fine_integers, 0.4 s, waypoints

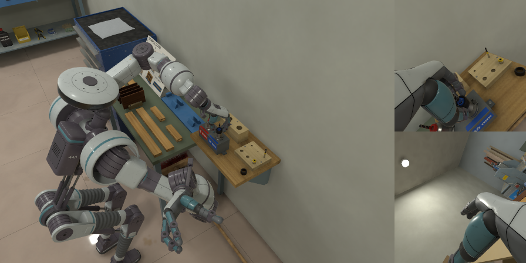R 110 -773 452, 2 -99 16, -97 2 23, 119, tips 21 -14 152, 30 130 154, 6 130 154. L 659 -265 135, 0 0 -100, -94 35 0, 28, tips 22 -33 154, 34 -82 155, 9 -81 155. Camera -142 -1095 1217, 45 57 -69, 78 -63 -1
11039,-77278,45171,11917,-9215,11143,11900,2133,-1368,15188,2993,12974,15355,575,13036,15447,65916,-26528,13519,-17859,25841,47,2817,2213,-3317,15373,3407,-8216,15495,887,-8132,15455

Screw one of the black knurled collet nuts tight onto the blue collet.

10933,-77523,45038,11930,-9235,11138,11900,2125,-1353,15192,2996,12954,15362,572,13023,15453,65913,-26814,13456,-27146,15864,46,3898,2128,-3097,15333,3404,-8433,15497,888,-8466,15469
